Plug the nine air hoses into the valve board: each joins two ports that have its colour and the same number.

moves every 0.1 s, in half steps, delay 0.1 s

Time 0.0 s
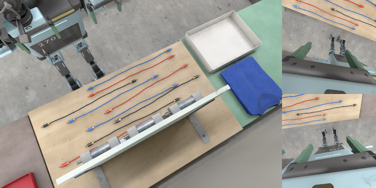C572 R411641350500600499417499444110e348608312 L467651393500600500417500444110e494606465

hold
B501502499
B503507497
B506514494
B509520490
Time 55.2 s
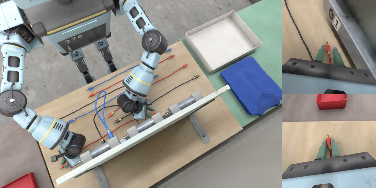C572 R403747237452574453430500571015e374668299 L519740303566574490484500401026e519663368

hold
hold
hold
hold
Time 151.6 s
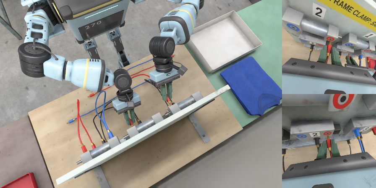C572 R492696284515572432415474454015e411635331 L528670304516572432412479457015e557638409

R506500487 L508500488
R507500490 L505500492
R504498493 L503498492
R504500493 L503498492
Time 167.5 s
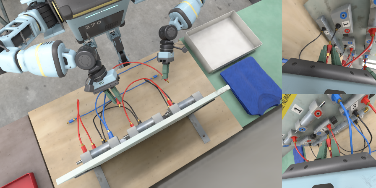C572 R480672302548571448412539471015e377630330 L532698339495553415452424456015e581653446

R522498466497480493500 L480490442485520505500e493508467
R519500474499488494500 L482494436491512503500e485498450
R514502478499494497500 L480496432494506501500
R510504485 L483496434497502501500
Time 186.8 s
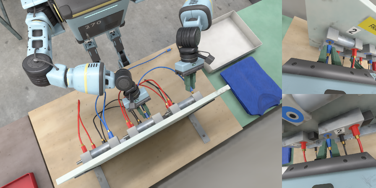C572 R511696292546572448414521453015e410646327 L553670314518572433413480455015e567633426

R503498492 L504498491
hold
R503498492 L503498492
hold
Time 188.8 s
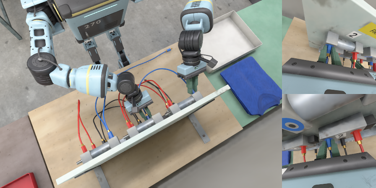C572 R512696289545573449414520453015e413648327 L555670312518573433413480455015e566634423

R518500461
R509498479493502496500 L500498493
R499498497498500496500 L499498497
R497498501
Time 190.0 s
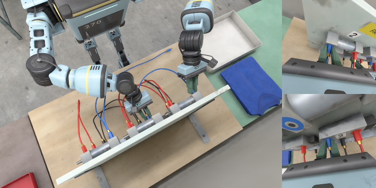C572 R512696289546572448414521453015e411648327 L555670312517573434413480455015e566634423

L522500462
L525500457491498496500
L527500455489496495500
R503506492 L503504492500500500500
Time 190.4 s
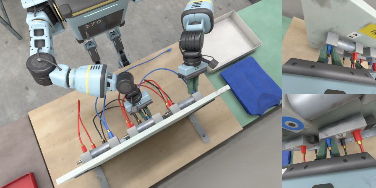C572 R512696289546572448414521453015e412648327 L555670311517573434413480455015e566635422

hold
L500506488
hold
hold
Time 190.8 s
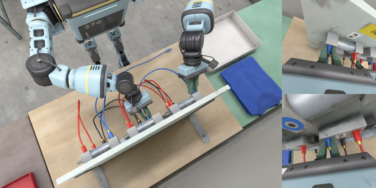C572 R512696289546572449415521452015e411648327 L555670311517574434413480455015e566634422

hold
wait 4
L502506489500500500510
L502506489500500500508
hold
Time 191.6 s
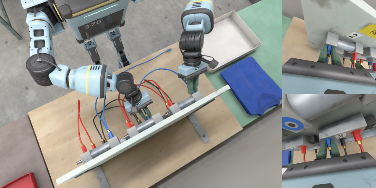C572 R512696289546572448415521452015e411648327 L555670312517574435413480455023e566635423

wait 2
L498502489
L497496493
L494486501
L493474510
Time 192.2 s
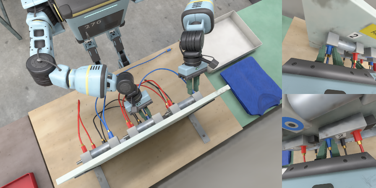C572 R512696289546572448415521452015e411648327 L555670311517574435413480455023e566634423

L496470521
L498470522
L496478517
L496484509
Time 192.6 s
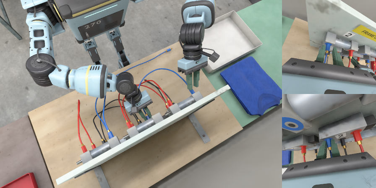C572 R512696289546572449415521452015e411648327 L554663316517573434413480455023e567631427

R501506491 L500492504
hold
hold
hold
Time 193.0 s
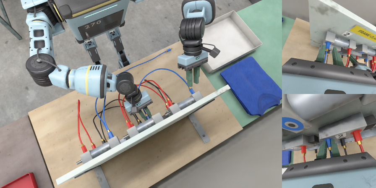C572 R512696289546572449415521452015e411648327 L553661317517573434413480455023e567631428

hold
L501502498
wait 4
L502502497
hold
L504504498
hold
L502502497
hold
L500504496
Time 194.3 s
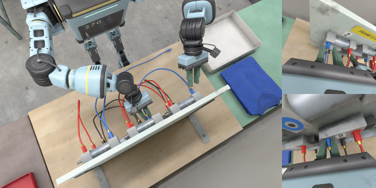C572 R512696289546572449415521452015e411648327 L554661317517573434413480455023e567631428

L502516489
L505528482
L504534479498500499500
L506532480
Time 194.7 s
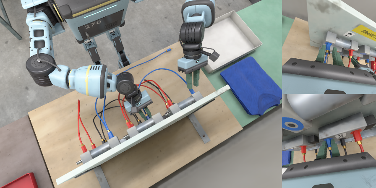C572 R512696289546572449415521452015e411648327 L554666314517573434413480455023e567633425

L504526483
L503520488
hold
hold
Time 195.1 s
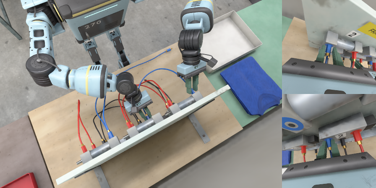C572 R512696289546572449415521452015e411648327 L554670312517573434413480456023e567635424

L501502498500500500477
hold
hold
hold
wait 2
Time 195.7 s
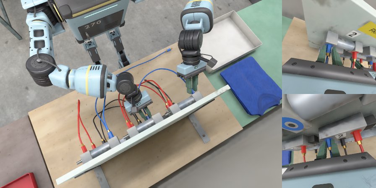C572 R512696289546572449415521452015e411648327 L555670312517573434413480456015e567635424

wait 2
L505502489498500499500
L508502481
L512502474496500500500
L515502469
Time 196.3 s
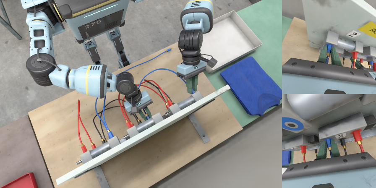C572 R512696289546572449414521453015e412648327 L555670312517573434413480456015e567635423

L518502464494498498500e492500487
L521502461492498497500
L524502456491498496500
L524502451489498495500
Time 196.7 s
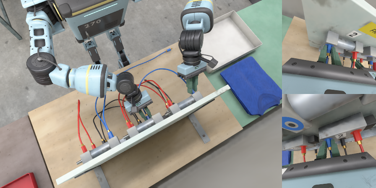C572 R512696289546572448414521453015e412648327 L555670312517574435413480455016e566635422

hold
R504508491 L505508489502500501500
hold
hold
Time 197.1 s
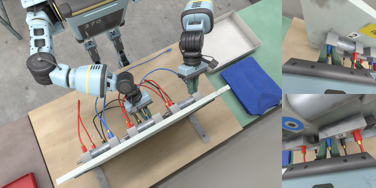C572 R512696289546572448414521453015e411648327 L555670311517575435413481455015e566634422

L503508485
hold
hold
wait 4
R502508489500500500510 L503508488500500500510
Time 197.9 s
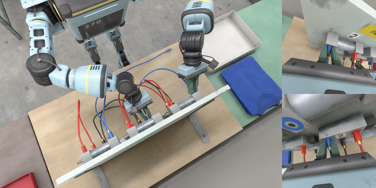C572 R512696289546572448414521452015e412648327 L555670311517574435413481455015e566634422

R502508489500500500506 L503508488500500500506
hold
hold
L501506487
R497502501 L498504492
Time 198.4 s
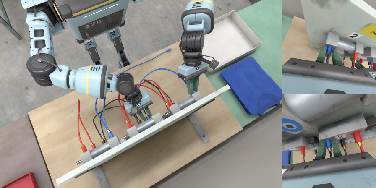C572 R513697288546572448415521452021e412648327 L555670311517575435413481455021e566634422

R493498507 L496502500
R485492519 L489496514
R479486532 L484488532
R474482540 L481482545
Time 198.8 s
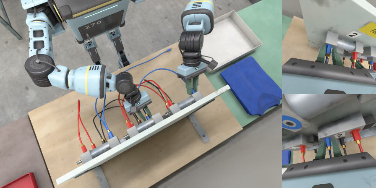C572 R511696290546572448415521452021e410647326 L554670312517574435413481455021e566634423

R474482540 L481484545
R480488530 L487490532
R488494518 L491494521
R495498508 L496498509
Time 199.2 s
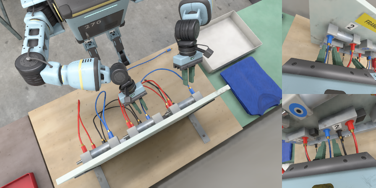C572 R506692299546572448415521452021e404643326 L550666321517574435413481455021e569632431

L498498503
hold
hold
hold
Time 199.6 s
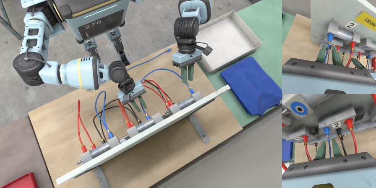C572 R505692299546572448415521452021e403643326 L550666322517574435413481455021e569631431

hold
hold
R502502501 L499500502
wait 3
R502492504
R509480508
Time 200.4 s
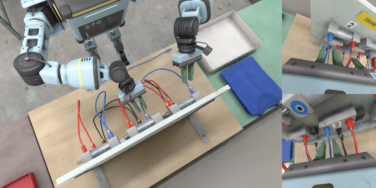C572 R505692300546572448414521453021e404643326 L550666323517574435413481455021e569631431

R517464514
R524450518
R528440523
R528438527
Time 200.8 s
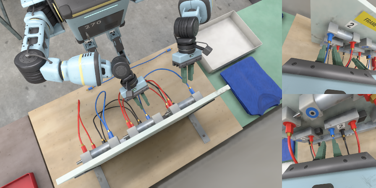C572 R510683303546572448415521453021e408638329 L550666323517574435413481455021e569631431

R519444534502502501500 L502502504
R506456539502504501500 L502504511500496500500
R483474548501510503500 L507508526500488500500
R460490558500516504500e490466512 L514510545503482499500
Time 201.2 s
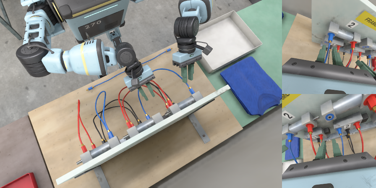C572 R512672311544573448413521455021e411632332 L550667324518574436414481453021e570631433

R445504562500524504500e489464514 L519516562506474499500
R434510565500530507500 L524522577506468499500e511488543
R432514565502532508500 L527524584506464499500
R430514564502534508500 L528522585506464499500
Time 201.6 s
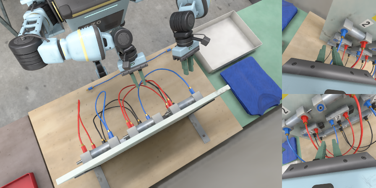C572 R500673324531574441406517472021e409624335 L555670339532576443425483436021e573629442

R429518561502534508500 L525528583506464499500
R431522558502534508500 L519532581506464499500
R431532551502534508500 L510542576507464497500
R430542543501536506500 L504552572507464497500
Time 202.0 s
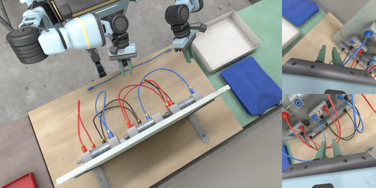C572 R485677337512576436401512496021e411621338 L560676357546577456445486417021e575631448

R429554533501536506500e514500504 L494562568507466497500e502506497
R429560528503536507500e515488514 L488568566506466499500e499506487
R430560526503536507500e514492511 L486570562504466498500
R430562526503538507500e517512499 L485572564507466497500
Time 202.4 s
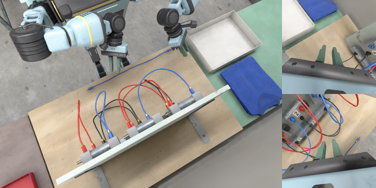C572 R469689344491577436403508523021e414620340 L559690372557577472468490406021e575633446

R434564521501536506500e518518495 L484572561507466497500
R435568515501536506500e518506502 L483572560506464499500
R439574510502536504500e519514500 L481574559506464499500
R446574506501536503500e518530490 L480574556504464498500
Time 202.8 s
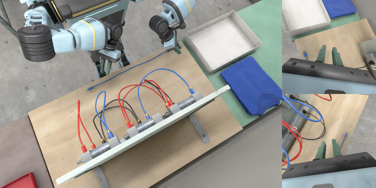C572 R456701348473577441411504545021e417622339 L556704384563577489490493401021e575636441

R448580500501536503500 L479576555504464498500
R451582495501536503500 L479574551504464498500
R452582493501534503500e500570467 L476576551507464497500
R454582494501534503500e492576468 L478574552507464497500
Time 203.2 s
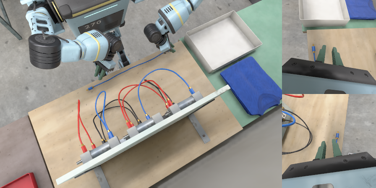C572 R443721348455576453429502570021e420635334 L550723397564576511520497402021e574648429

R457576493501532503500e490564475 L478568548504468498500
R461566494501528503500 L482560543503472499500
R472548496501520503500 L488544530503478499500
R481532500501514503500 L491530521503486499500
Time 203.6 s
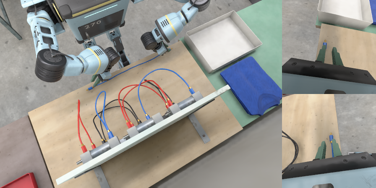C572 R434736347443574465447500585021e418647329 L546737407560575528542500409021e573658424

R493514500 L496512509500494500500
hold
hold
hold
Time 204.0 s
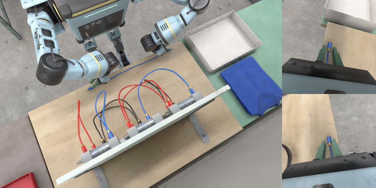C572 R432739347441574467450499587021e418649329 L545739409559575531546500411021e573659424

hold
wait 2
R495504497 L506504502
R490510493 L511510505
R485518490498502499500 L517518506
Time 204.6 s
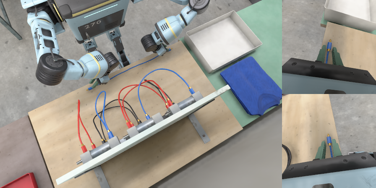C572 R431740346441574467450499587021e417649328 L546740410559575531546500411021e574659425

R482522488 L522522507
R485526490 L519526508
R492526495 L511526505
R495522497 L506520502
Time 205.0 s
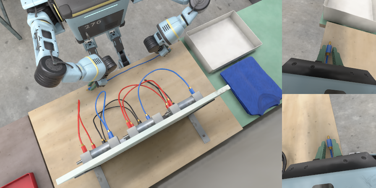C572 R428745345441574467451500587021e415653327 L550746411559575531546500411021e575662427

R497514498e492518495 L502514501
hold
R499504502
hold
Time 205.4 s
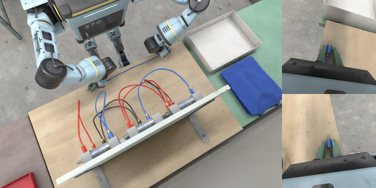C572 R428747344442574467451500587021e414655327 L550747411559574531546500411021e575663427

R500504500501500498479 L500504500500500500479
hold
R501504498
hold
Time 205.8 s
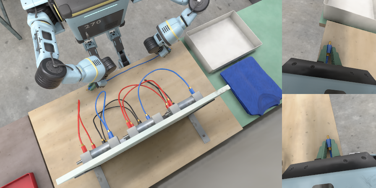C572 R428747345441574467451500587015e414655327 L550747411560574531546500411015e574663426

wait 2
R503494499 L499494497
R504480500 L497482498
R506458502 L493458496
R508442505 L491442496
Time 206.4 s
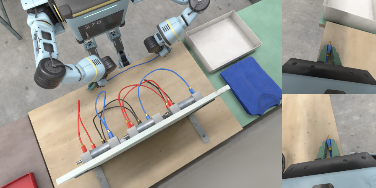C572 R428742345442575467451500587015e413652327 L550743411559574531546500411015e575661427

R508428505 L492430495e500454507
R509422504500498500500 L492428490499502502500e497448508
R514418500499492497500 L494434480493504500500e500456512
R520416494499486494500 L496446466487508501500
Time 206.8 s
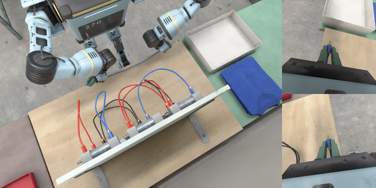C572 R431726345444575465449501586015e410640328 L548728408560575528545497411015e575651430

R528412490497478491500 L498458451480512501500
R534414488496472488500e473436520 L500470438474514500500
R539412485495468485500e466436523 L502476427469518499500
R540412483494468484500e459440523 L500478426468520501500
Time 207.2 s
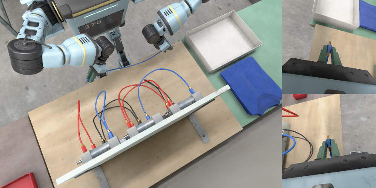C572 R438706342459579453433509574015e403626333 L548720395561579507535481408015e574645431

R542418482494468484500 L501480429470520502500
R548424481496468483500 L501480432472522503500
R553436477495470485500 L502482437475526505500
R558444473495470485500 L502482442477528506500
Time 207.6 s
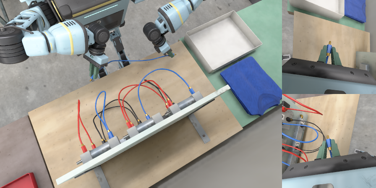C572 R448690338481580443419521556015e395619336 L548715380558579481520463409015e575644434

R562450474495468485500 L503484444478530508500e512496534
R563456472495470485500 L501486446481532507500
R563458472494470484500e486494503 L500484448481532507500
R565458473495470482500 L500484448480532509500
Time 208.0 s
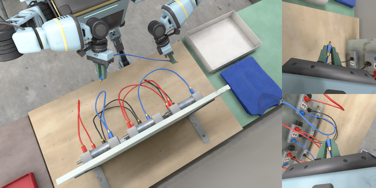C572 R462680332504579439412532535015e391617337 L548712368547577457502450413015e578644442

R564456475496470483500 L500484448480532509500
R562460474495470485500 L500486448480530509500
R562468471495472485500 L498486451480530509500
R559478467495474485500 L498488456478530508500
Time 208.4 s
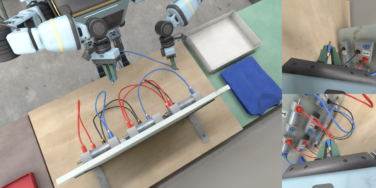C572 R476671326527575440411543514015e389619335 L548708357529572437486438423015e581648450

R557488468496474488500 L498488463477528506500
R554496468496474488500e499522487 L496486466476526508500
R553502465496476488500e499522487 L496486466474526507500
R553504465497476486500 L496488466474528507500
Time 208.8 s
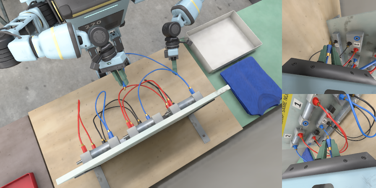C572 R489670319544570444414551496015e390624333 L547705349511560421475424440015e583653457

R553504465497476486500 L496488469474526507500
R553504465496476488500 L496488469474526507500
R552504467496476488500 L495488468476526508500e505534515
R554502468496476488500 L495486468476528508500e501544506
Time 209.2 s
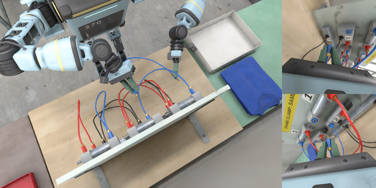C572 R500671312560564452421558479015e391631329 L546703342491544411470413460015e583660460

R551502469496478488500 L496486466476526508500e499544497
R546502470496480488500 L495486463477522506500e499538487
R535504475497484491500 L491484456482518505500e497532472
R523502484499488494500 L488480449488514504500
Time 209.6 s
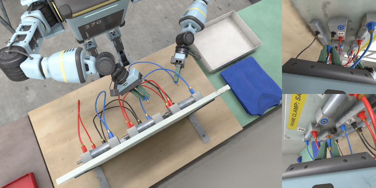C572 R510672306571558461430563466015e394637327 L544700334473528408469407480015e583668458

R513498492 L485478445492506502500
R506502499501498498500 L487482446497502501500e492504450
L490486460
R500500500 L493488474
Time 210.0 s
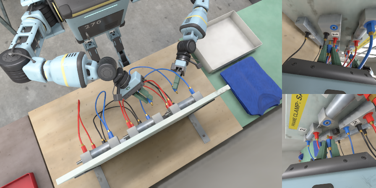C572 R512671305574557463432565464015e395638327 L542696323470525408470406485015e582668448

L498496489
hold
L500500500
hold
hold
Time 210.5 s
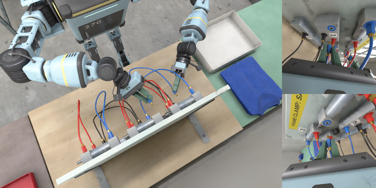C572 R512671304574557463432564464015e395638327 L541695322470525408469406484015e582668446

L500500500
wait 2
R500498493 L507500497
R500496486498498499500 L514500490
R500496474 L523500484498500499500
R501494465498498499500 L526500481498502499500
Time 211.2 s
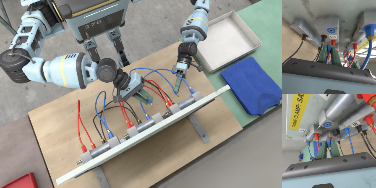C572 R512671301574556463433564463015e395638326 L544695320470525408469406485015e581666445

R503494469 L525498480
R505496474 L521498483498500499500
R508500481 L514500485
R507500485 L510500488
